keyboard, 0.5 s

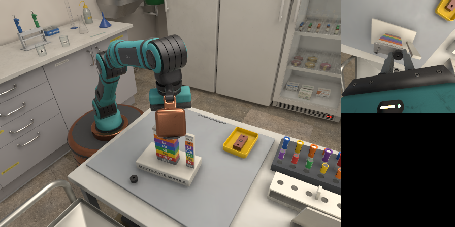R -24 451 572, 0 100 0, 100 0 2, 25. Camera 649, -4 58 81, 100 7 0

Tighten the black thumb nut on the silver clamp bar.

> e59 x25
